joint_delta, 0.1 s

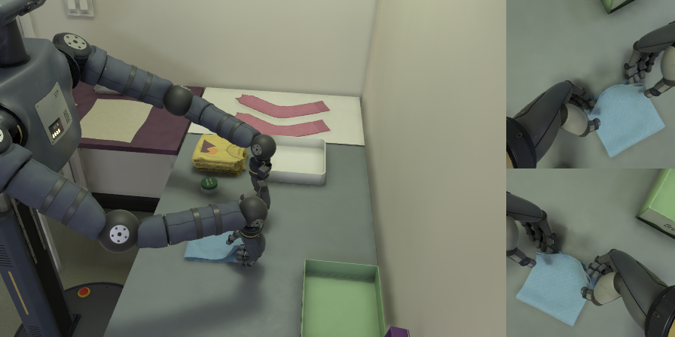R joints 52 4 -42 47 50 -88 33, 570 -35 47, -67 28 -69, 72 7 -69, 27, tips 15 26 124, 21 68 125, 4 67 125, -13 68 121, -27 70 109. L joints 59 17 -65 51 74 -80 35, 568 87 48, -67 -28 -69, -72 7 69, 27, tips 15 -26 124, 21 -67 126, 4 -68 125, -13 -68 122, -27 -70 109. Torso joints 762. Base. Camera 718 -981 1042, -9 79 -60, 99 12 1

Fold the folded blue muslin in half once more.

R515490502467498519482499t500499500i499501501m500500500r500500500l500500500 L509486503467498508481499t500500500i500500500m500500500r500500500l500500500 B500500500
